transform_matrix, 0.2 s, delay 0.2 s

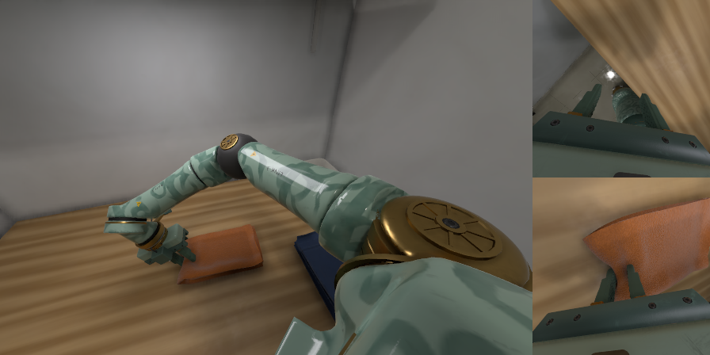R 516 -194 801, -24 -30 -92, -58 -72 38, 21. L 439 243 939, 9 -1 -100, -2 -100 1, 67. Base. Head -54 36. Camera 147 -71 1318, 47 -66 -58, -81 -58 0
right matrix: 0.782 -0.577 -0.237 0.516 -0.623 -0.721 -0.302 -0.194 0.004 0.384 -0.923 0.801; gripper: 0.021
left matrix: 0.996 -0.016 0.090 0.439 -0.014 -1.000 -0.013 0.243 0.090 0.012 -0.996 0.939; gripper: 0.067
base: 0.000 0.000 0.000
head: -0.949 0.620

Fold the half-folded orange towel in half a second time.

right matrix: 0.782 -0.551 -0.290 0.516 -0.623 -0.691 -0.368 -0.195 0.002 0.469 -0.883 0.800; gripper: 0.010
